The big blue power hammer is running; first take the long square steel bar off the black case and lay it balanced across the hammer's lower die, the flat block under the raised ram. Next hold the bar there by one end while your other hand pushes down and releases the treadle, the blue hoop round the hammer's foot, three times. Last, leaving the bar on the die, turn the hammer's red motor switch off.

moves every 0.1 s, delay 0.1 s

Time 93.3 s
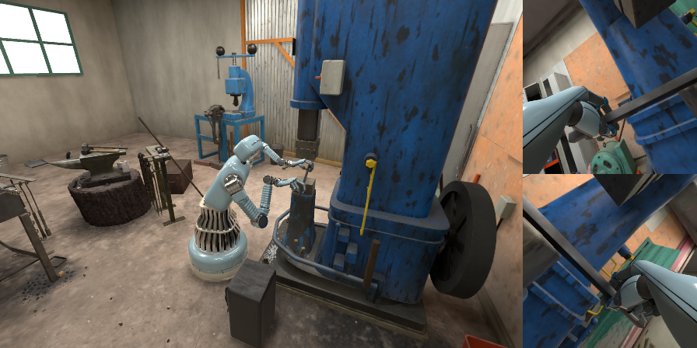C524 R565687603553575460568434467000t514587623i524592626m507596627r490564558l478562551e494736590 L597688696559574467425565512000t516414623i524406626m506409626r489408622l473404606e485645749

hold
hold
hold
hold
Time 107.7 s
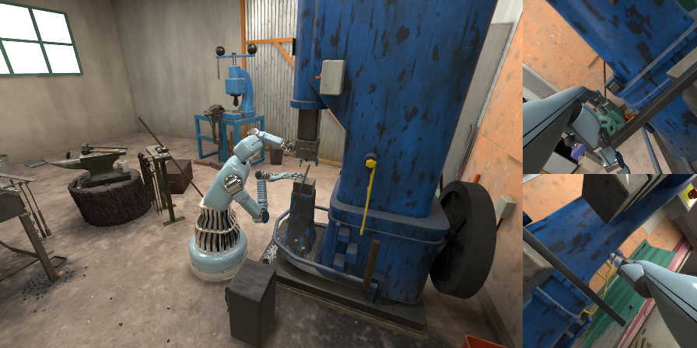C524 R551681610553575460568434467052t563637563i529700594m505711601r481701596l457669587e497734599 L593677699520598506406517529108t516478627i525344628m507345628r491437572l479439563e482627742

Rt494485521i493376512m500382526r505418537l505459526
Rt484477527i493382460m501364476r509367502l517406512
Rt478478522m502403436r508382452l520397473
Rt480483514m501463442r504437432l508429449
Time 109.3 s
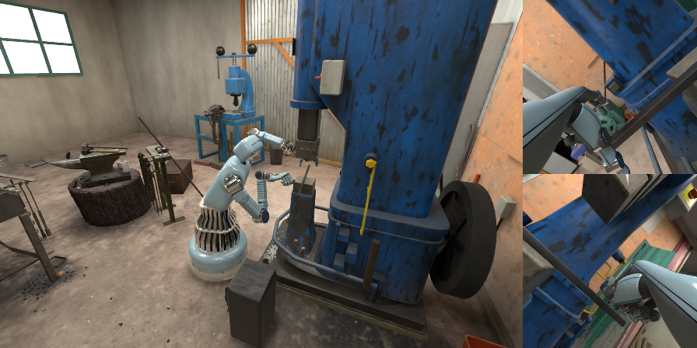C524 R551681610553575460568434467000t540607590i519562575m506563569r490558562l478557557e497734599 L593677699520598506406517529108t516478627i525344628m507345628r491437572l479439563e482627742

Ri499502498
Rt499499501
Ri499503498
Rt500499501i500502498
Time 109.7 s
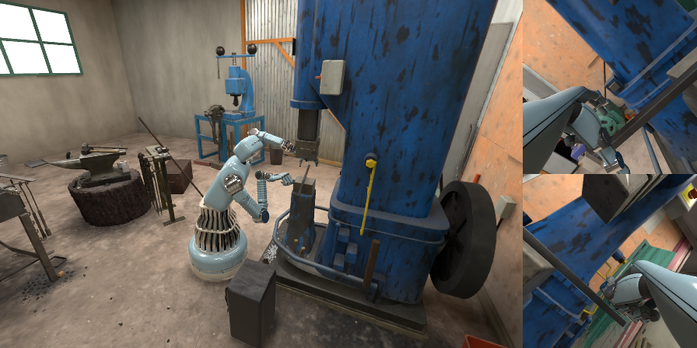C524 R551681610553575460568434467000t541607591i518563573m506563569r490558562l478557557e497734599 L593677699520598506406517529108t516478627i525344628m507345628r491437572l479439563e482627742

Rt500499502i500502498
Ri500502498
Ri499502497
Rt500499502i499502497
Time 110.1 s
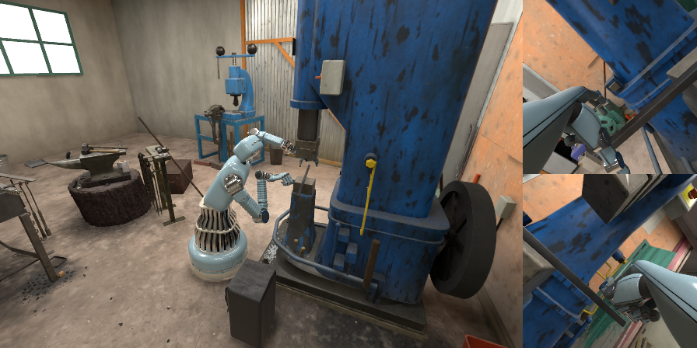C524 R551681610553575460568434467000t541606592i518564571m506563569r490558562l478557557e497734599 L593677699520598506406517529108t516478627i525344628m507345628r491437572l479439563e482627742

Rt500499502i499502497
Ri499503497
Rt500499502i499503497
Rt500499503i499503497
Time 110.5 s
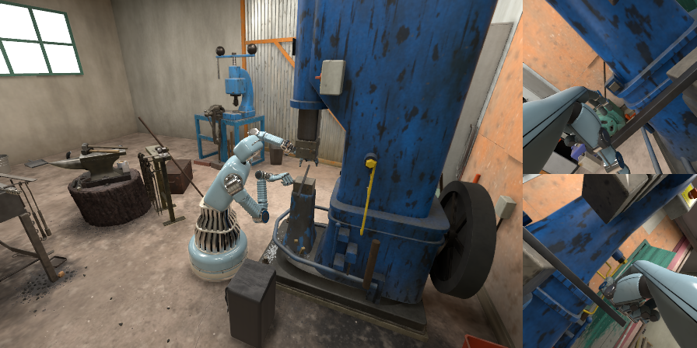C524 R551681610553575460568434467000t542606593i518566568m505564568r490558562l478557557e497734599 L593677699520598506406517529108t516478627i525344628m507345628r491437572l479439563e482627742

hold
Rt500499504i499501498
Ri499501498
R498503501i499501498m500499501 L500501500t500494501i500505500m500505500
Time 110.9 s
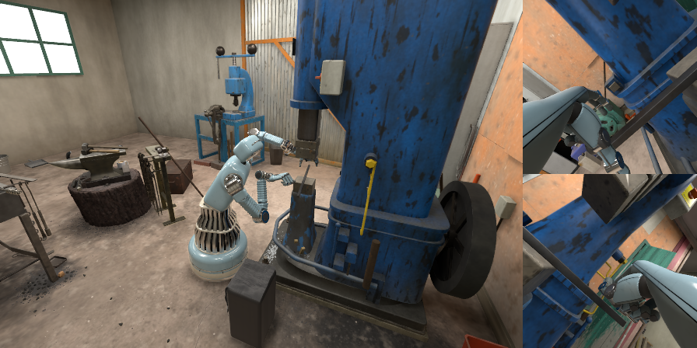C524 R551681610553575460568434467000t543605596i517568566m505563568r490558562l478557557e497734599 L593677699520598506406517529108t516478627i525344628m507345628r491437572l479439563e482627742

R495512504501499500500i499501498 L500503500499500501500t500486500
R491521506502497500500t500499501 L501506500
R488530508503495500500t500499501e467519488 L501507500498500501500t500495501i500504500m500505500
R486536510503494500500i499501498e458521485 L501506500498500501500t500498500i500504500m500505500
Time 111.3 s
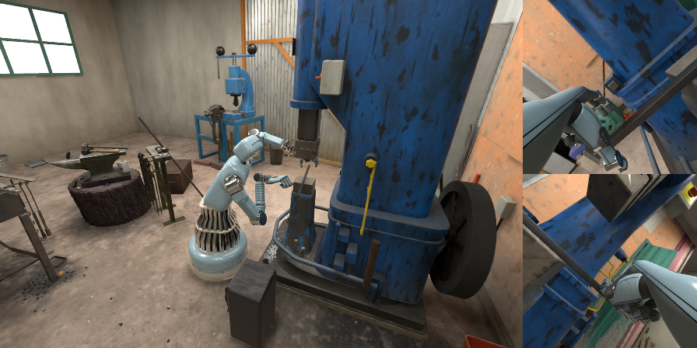C524 R549688613554575463569435468000t543605597i517569564m505563569r490558562l478557557e493736597 L593679699519598505406517529099t516465627i525350628m507350627r491437572l479439563e483629742

R484539511503494500500t500500501i499500499e462517478 L501506501499501501500i500504500m500505500
R483541512503494500500t500500501i499501498e468512473 L501506501499501501500i500504500m500505500
R484543512504494500500t500500501i499500499e471509472 L500505500499500501500i500504500m500505500
R484543512504494500500i500501498e473507473 L500503500499500501500i500504500m500505500
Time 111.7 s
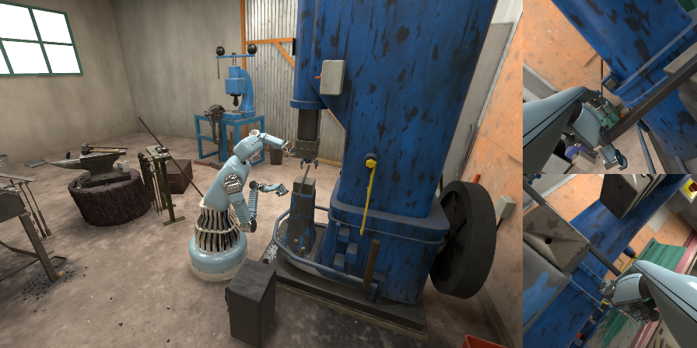C524 R542706618558576472571435472000t543604598i517570563m505562569r490558562l478557557e476744587 L594682699517598503406516530092t516464627i525355628m507356627r491437572l479439563e484631743

R485543511504493500500t500500501i500501498e471505475 Li501504500m500505500
R486543510504493501500i499499501e464504477 L500500500t501497499i501504500m500505500
R488544510504492501500i499501499e469501477 Li500504500m500505500
R489544510504491500500t499500501i499498502e481498474 Li500505500m500505500
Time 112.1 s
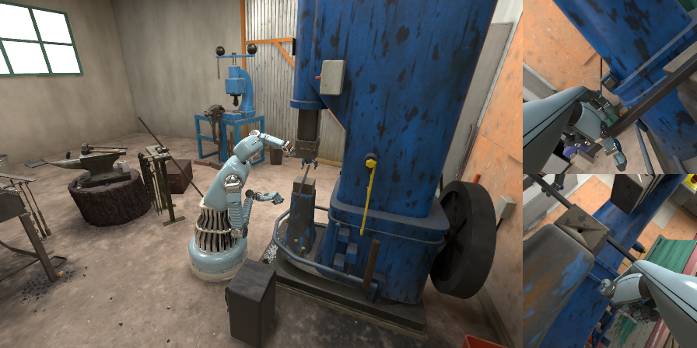C524 R535729625561578484574437477000t544604599i516571562m505562570r490558562l478557557e459747573 L594683699517599502406515530085t516463627i526360628m507363627r491437572l479439563e484631743

R491545508505491500500i500501499e489497474 Li500505500m500505500
R493545507505491500500i500498501e493495476 Li500505500m500505500
R495545507506490500500e498494477 Li500505500m500505500
R497546506506490500500e501494479 Lt500504499i500505500m500505500
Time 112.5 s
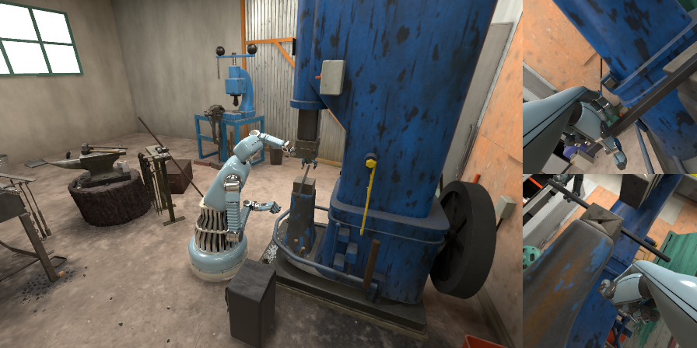C524 R532749629563577499576438483000t543604600i517570562m505562570r490558562l478557557e456745562 L594683699517599502406515530078t516463628i526367628m507369627r491437572l479439563e484631743

R498546505506489500500e504495482 Li500505500m500505500
R499543504505489500500i499499501e506495485 Li500505500m500505500
R500540503505491500500i500501499e507496490 Li500505500m500505500
R500535502504493501500i499499501e506498496 Li500505500m500505500
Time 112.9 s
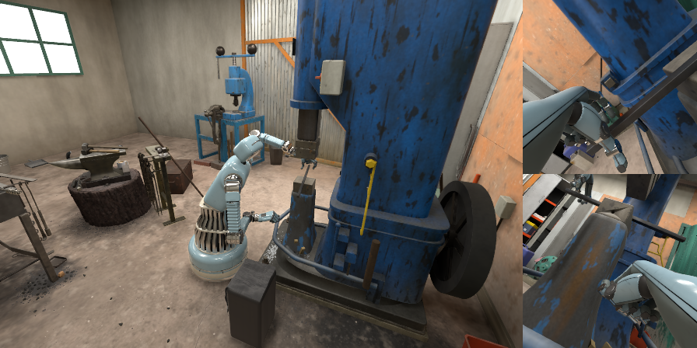C524 R531769632563576515578438490000t543604600i516570562m505562570r490558562l478557557e458743556 L594683699517599502406515530076t516466627i526373627m507376627r491437572l479439563e484631743

R500531501502495501500i500501499e504500500 Li500505500m500505500
R500526501i499498501e503501504 Li500505500m500505500
R500520501501499500500i500501499 Li500505500m500505500
R500514501i499498502 Li500505500m500505500
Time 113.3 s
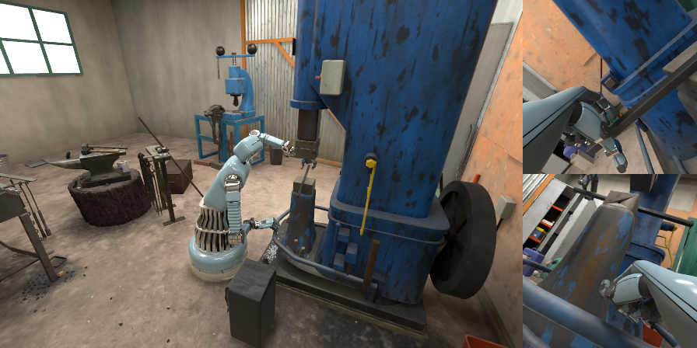C524 R531781632562576519578438492000t543604600i516570562m505562570r490558562l478557557e460743557 L594683699517599502406515530070t516466627i526379627m507382627r491437572l479439563e484631743

R499507500i500501499 Li500505500m500505500
Ri499498502 Li500505500m500505500
Rt500500499i500501499 Li500505500m500505500
R500500500 Li500505500m500505500
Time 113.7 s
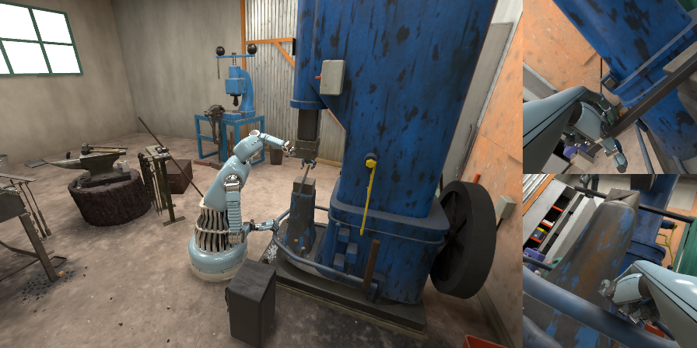C524 R531783632562576520578438492000t543604600i516570562m505562570r490558562l478557557e459743558 L594683699517599502406515530064t516466627i526385627m507388627r491437572l479439563e484631743

Ri500499501 Li500505500m500505500
Li500505500m500505500
Li500505500m500505500
Li500505500m500505500
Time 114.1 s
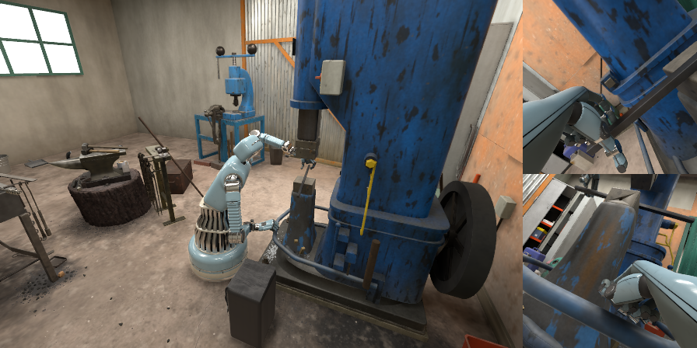C524 R531783632562576520578438492000t543603600i517570562m505562570r490558562l478557557e459743558 L594683699517599502406515530057t516466627i526391628m507394627r491437572l479439563e484631743

Ri499499501 Li500505500m500505500
Ri500501499 Li500505500m500505500
Ri499500501 Li500505500m500505500
Ri500501499 Li500505500m500499500
